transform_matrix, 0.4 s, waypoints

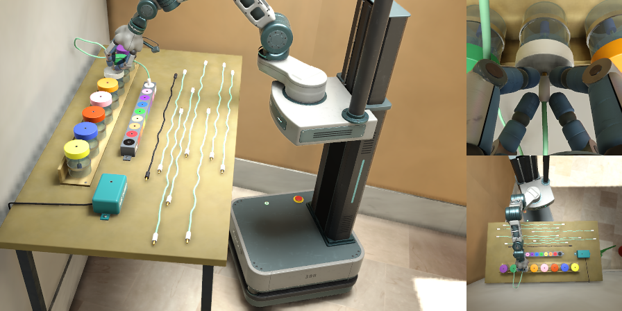R 691 -286 136, 47 -17 -87, 81 47 35, 21, tips 0 -20 158, 21 0 157, 0 21 158, -21 0 157. Base. Camera 729 1456 1049, -22 -76 -61, -97 23 6
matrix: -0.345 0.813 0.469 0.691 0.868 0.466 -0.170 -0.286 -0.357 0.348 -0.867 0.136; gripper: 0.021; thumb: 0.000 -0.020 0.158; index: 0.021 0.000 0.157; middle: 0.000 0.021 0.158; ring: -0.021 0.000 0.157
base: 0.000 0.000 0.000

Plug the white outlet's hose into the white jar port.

matrix: -0.346 0.813 0.468 0.690 0.868 0.467 -0.170 -0.286 -0.357 0.348 -0.867 0.128; gripper: 0.000; thumb: 0.000 0.001 0.145; index: -0.010 0.000 0.137; middle: 0.000 -0.011 0.137; ring: 0.010 0.000 0.137
